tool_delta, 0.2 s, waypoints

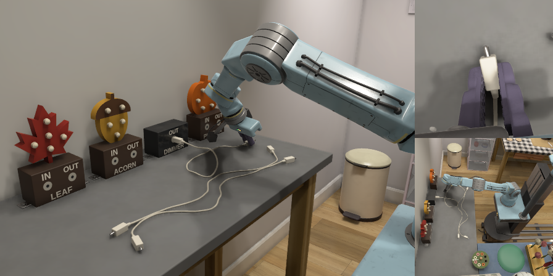R 122 405 1122, 41 86 29, 59 -1 -81, 13. Camera 1222, 0 34 94, 100 0 0

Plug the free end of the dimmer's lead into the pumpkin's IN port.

R508499485500500500487
